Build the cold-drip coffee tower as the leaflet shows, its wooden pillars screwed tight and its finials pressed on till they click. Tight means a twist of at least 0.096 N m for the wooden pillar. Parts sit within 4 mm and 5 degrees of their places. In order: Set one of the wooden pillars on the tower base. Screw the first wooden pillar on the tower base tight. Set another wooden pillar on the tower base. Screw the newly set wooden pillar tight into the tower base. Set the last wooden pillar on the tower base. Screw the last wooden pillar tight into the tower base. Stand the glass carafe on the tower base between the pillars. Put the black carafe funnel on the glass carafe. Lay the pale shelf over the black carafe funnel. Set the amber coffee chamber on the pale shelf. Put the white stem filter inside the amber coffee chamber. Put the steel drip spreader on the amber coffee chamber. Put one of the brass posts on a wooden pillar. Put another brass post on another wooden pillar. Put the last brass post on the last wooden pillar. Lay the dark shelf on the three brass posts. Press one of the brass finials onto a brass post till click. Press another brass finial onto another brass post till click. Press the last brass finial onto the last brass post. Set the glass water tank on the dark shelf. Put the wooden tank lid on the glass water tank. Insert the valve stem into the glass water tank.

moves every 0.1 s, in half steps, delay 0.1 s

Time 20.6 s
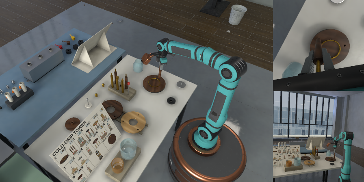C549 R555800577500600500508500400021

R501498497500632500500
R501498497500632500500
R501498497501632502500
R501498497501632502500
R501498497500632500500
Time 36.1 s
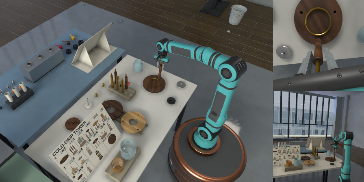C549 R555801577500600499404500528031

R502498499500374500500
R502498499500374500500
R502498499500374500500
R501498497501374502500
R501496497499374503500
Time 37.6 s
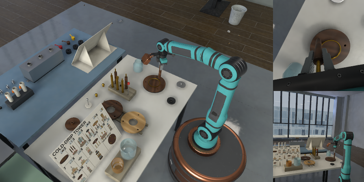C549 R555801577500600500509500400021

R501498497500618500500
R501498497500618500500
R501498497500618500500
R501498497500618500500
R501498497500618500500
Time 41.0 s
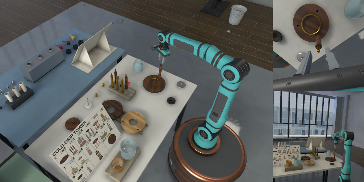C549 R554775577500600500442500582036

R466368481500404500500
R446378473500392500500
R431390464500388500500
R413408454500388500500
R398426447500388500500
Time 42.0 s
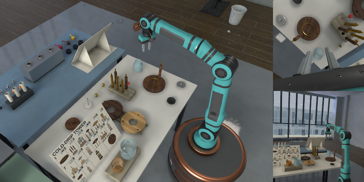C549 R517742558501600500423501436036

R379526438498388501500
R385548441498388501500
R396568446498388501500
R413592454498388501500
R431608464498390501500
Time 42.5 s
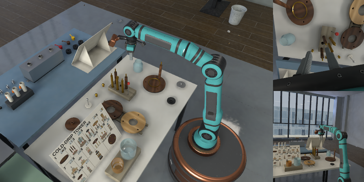C549 R492753546501600501498501400036

R455614475498406501500
R473608484498428501500
R488586493498456501500
R496558498498476501500
R502530499
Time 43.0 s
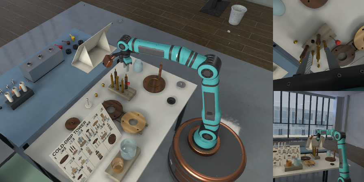C549 R486775543501600500547500412036

R502510499
hold
hold
R503520501
R503546501499502503500
R503574501
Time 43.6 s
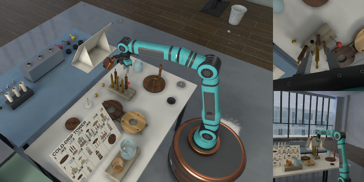C549 R486778543501600500548500412036

R503586501
R503584501
R503574501
R503556501
R502540499
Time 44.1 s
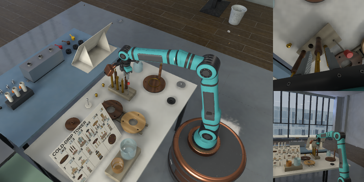C549 R486796543500600500547500412036

R502528499
R502520499
hold
R503504501
hold
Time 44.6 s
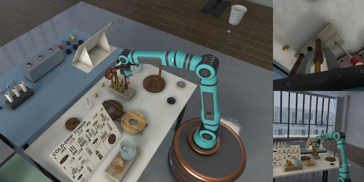C549 R486802543500600500547500412036

R502498499500500500474
hold
hold
hold
hold
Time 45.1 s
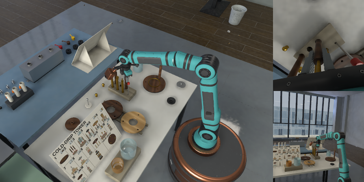C549 R486802543500600500547500412021

hold
R501474502
R503448501500498500500
R510424505500492500500
R522416512500480500500
R548422526500452500500
R574434540500422500500
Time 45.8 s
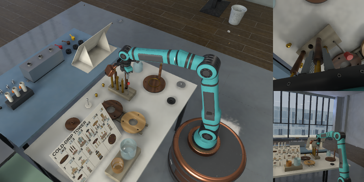C549 R488790544500600500554500416021

R595448550500400500500
R601460556500392500500
R602470558502392499500
R605480558502392499500
R604500556501392497500
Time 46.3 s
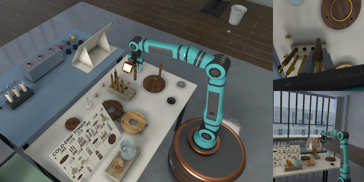C549 R508780555499600500597501477021

R599522553501392497500
R578550542501402497500
R555566529502418499500
R529564515502446499500
R510552505502472499500
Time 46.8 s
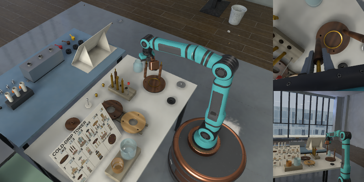C549 R525788565499600499587501549021

R503528501
hold
hold
R503498498500500500500
R502498499
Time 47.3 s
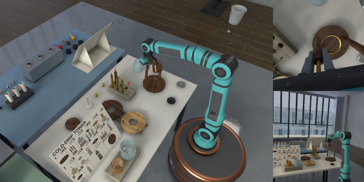C549 R526794566500600500583500555021

hold
R502502499
R502506499
R502508499
R500508500
R500510500
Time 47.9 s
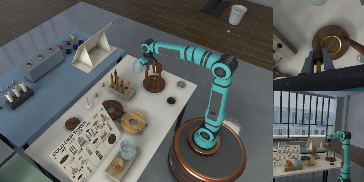C549 R526795566500600500583500555021

R500510500
R502510499
R502510499
R502510499
R502510499
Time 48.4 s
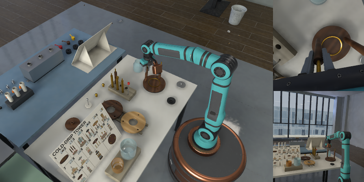C549 R526798566500600500583500555021

R501510497
R501508497
hold
R503496498
hold
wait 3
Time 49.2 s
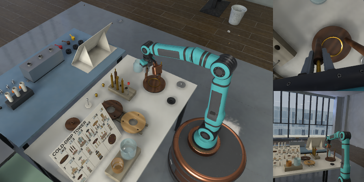C549 R525799566500600500583500555021

hold
R503498498500544500500
R503498498500590500500
R502498499500624500500
R502498499500632500500
R502498499500632500500
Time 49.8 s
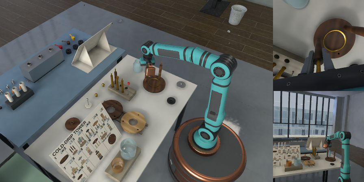C549 R525799566500600500600500496021

R502498499500632500500
R502498499500632500500
R502498499500632500500
R502498499500632500500
R502498499500630500500
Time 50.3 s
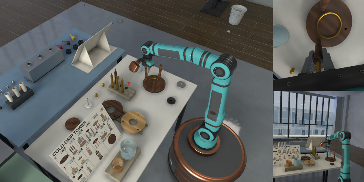C549 R526800566500600500549500413021

R502498499500630500500
R502498499500632500500
R502498499500632500500
R500498500500632500500
R500498500500632500500
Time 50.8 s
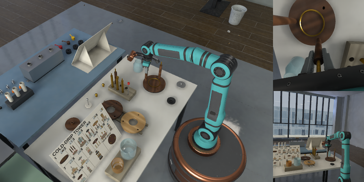C549 R526800566500600500452500412021

R500498500500632500500
R500498500500632500500
R500498500500632500500
R500498500500632500500
R503498501500632500500
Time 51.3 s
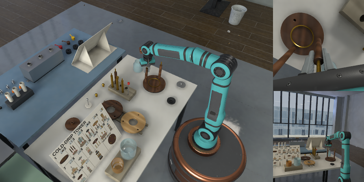C549 R526800566500600500400500495021

R503498501500632500500
R503498501500632500500
R503498501500632500500
R503498501500632500500
R503498501500632500500
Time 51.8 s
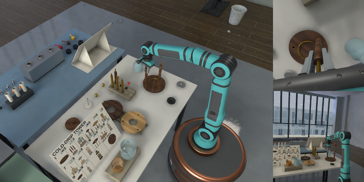C549 R525800566500600500443500582021

R503498501500630500500
R503498501500630500500
R503498501500624500500
R504498499500588500500
hold
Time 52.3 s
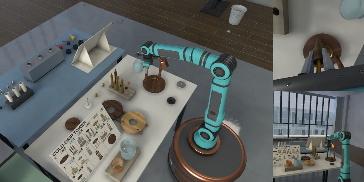C549 R525800566500600500533500594021

R503498498500512500500
hold
hold
R502498499
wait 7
R502498499500492500510
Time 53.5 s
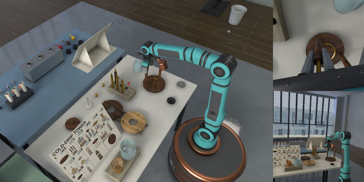C549 R525800566500600500538500592021

R502498499500456500500
R503498498500412500500
R503498498500380500500
R502498499500370500500
R502498499500368500500
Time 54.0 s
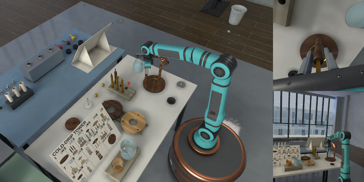C549 R526800566500600499477501597031

R500498500500368500500
R502496499501368502500
R502496499501368502500
R502498499501368502500
R502498499503368501500
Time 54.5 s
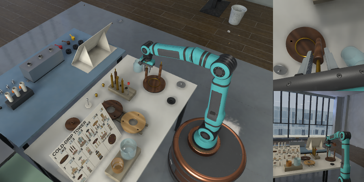C549 R526800566500600499405500531031

R502498499501368502500
R501496497500368500500
R502498499500370500500
R502498499500370500500
R502498499501368502500
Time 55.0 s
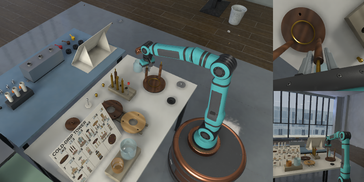C549 R526800566501600500423501436031

R502496499501368502500
R502498499498368501500
R502498499500368500500
R500498500500368500500
R501496497500368500500
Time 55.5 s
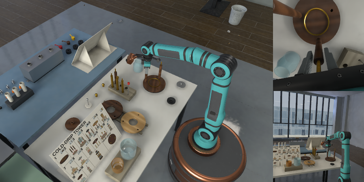C549 R526800566500600501515501401031

R502496499499368498500
R502498499499368498500
R502498499497370499500
R502498499498370501500
R502498499500368500500
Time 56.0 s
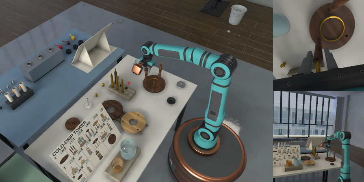C549 R526800566500600500592500460031

R500498500500368500500
R500498500499368498500
R500498500499384498479
R502498499500458500500
R501498497502544499500
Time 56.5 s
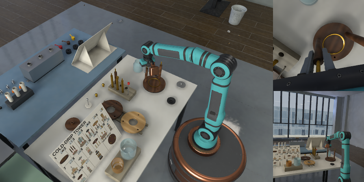C549 R525800566500600499590500544021

R503498498502608499500
R503498498500630500500
R503498498500634500500
R501498497500634500500
R501498497500634500500
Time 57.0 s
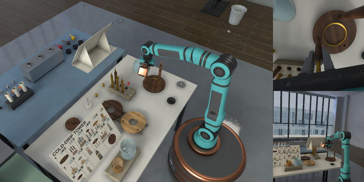C549 R526800566500600500590500457021

R501498497500634500500
R502498499500634500500
R502498499500632500500
R502498499500632500500
R501498497500632500500
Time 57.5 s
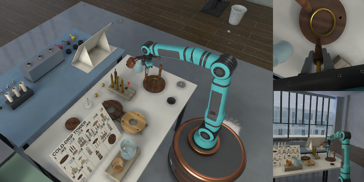C549 R526800566500600500510500401021

R500498500500632500500
R500498500500632500500
R500498500500632500500
R500498500500632500500
R500498500500632500500
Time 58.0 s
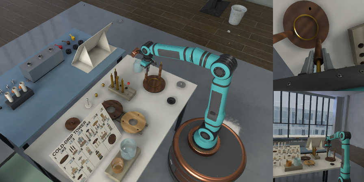C549 R526800566500600500421500439021

R500498500500632500500
R500498500500630500500
R502498499500630500500
R503498501500632500500
R503498501500632500500
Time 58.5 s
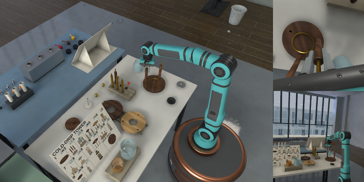C549 R525800566500600500406500535021

R503498501500632500500
R503498501500632500500
R503498501500632500500
R503498501500632500500
R503498501500632500500
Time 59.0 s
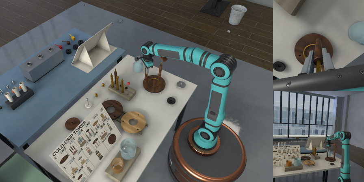C549 R525800566500600500481500598021

R503498501500624500500
R503498498500586500500
R503498498500544500500
hold
hold
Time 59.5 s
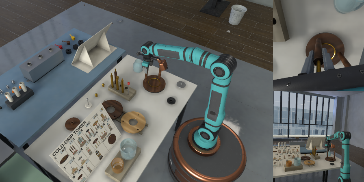C549 R525800566500600500539500592021

hold
R502498499500500500500
hold
hold
hold
R502498499500500500500
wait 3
R502498499500492500510
R502498499500458500500
R503498498500420500500
R503498498500390500500
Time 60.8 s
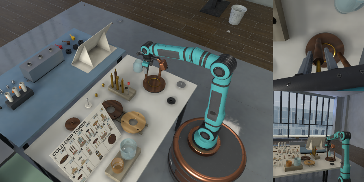C549 R525800566500600500527500596031

R502496499500378500500
R502496499500372500500
R502496499500368500500
R502498499501368502500
R502498499501368502500
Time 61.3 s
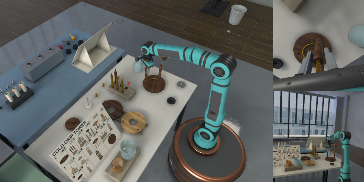C549 R526800566500600499437501577031

R502498499501368502500
R502498499503368501500
R502498499503368501500
R501498497500368500500
R502496499500368500500
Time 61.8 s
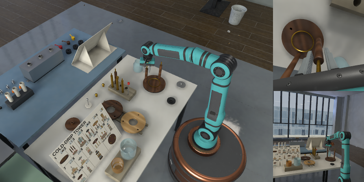C549 R526800566500600500401500487031

R502498499500368500500
R502498499501370502500
R502498499498370501500
R500496500498368501500
R500496500500368500500
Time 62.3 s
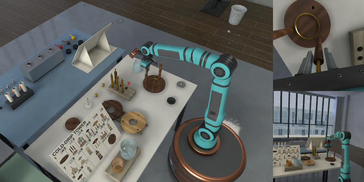C549 R526800566500600500458500409031

R502498499500368500500
R501498497500368500500
R502498499498368501500
R502498499498368501500
R502498499500368500500
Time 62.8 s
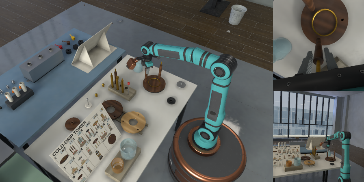C549 R526800566500600500556500417031

R502498499500368500500
R502496499499370498500
R502496499499370498500
R502498499499368498500
R502498499500370500479
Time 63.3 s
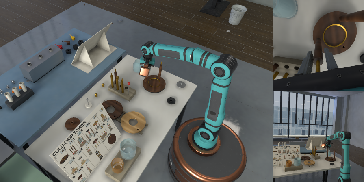C549 R526800566500600500600500503031

R502498499500432500500
R502498499502522499500
R502498499502596499500
R502498499500626500500
R502498499500634500500
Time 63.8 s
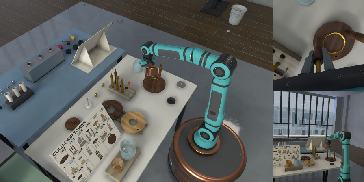C549 R525800566500600500599500512021

R502498499500634500500
R502498499500634500500
R502498499500632500500
R502498499500632500500
R502498499500632500500
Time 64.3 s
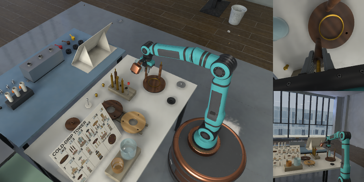C549 R526800566500600500562500422021

R502498499500632500500
R502498499500632500500
R502498499500632500500
R502498499500632500500
R502498499500632500500
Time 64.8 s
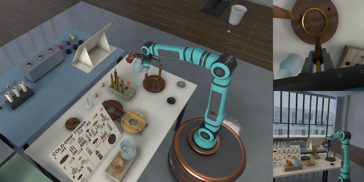C549 R526800566500600500466500406021

R502498499500632500500
R502498499500630500500
R502498499500630500500
R502498499500632500500
R502498499500632500500
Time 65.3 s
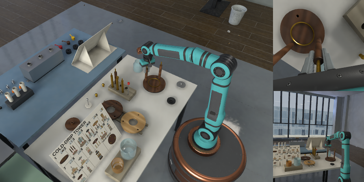C549 R526800566500600500402500479021

R502498499500632500500
R502498499500632500500
R502498499500632500500
R502498499500632500500
R502498499500632500500
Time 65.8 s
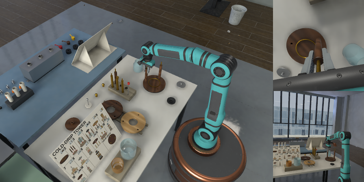C549 R526800566500600500431500572021

R502498499500632500500
R502498499500632500500
R502498499500630500500
R502498499500598500500
R502498499500554500500
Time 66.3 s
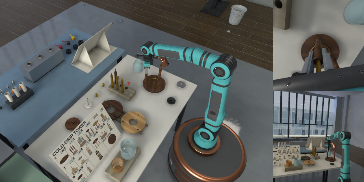C549 R526800566500600500524500597021

R502498499500518500500
hold
hold
R502498499500456500510
R502498499500410500500
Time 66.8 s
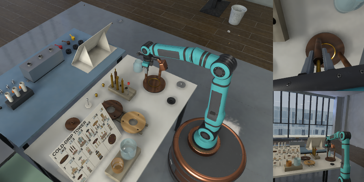C549 R526800566500600500538500593021

R502498499500376500500
R502498499500368500500
R502498499500368500500
R502498499500368500500
R502496499501368502500
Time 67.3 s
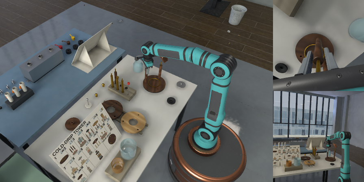C549 R526800566500600499448501586031

R502496499501368502500
R502496499501368502500
R502498499503368501500
R501498497503368501500
R501498497501368502500
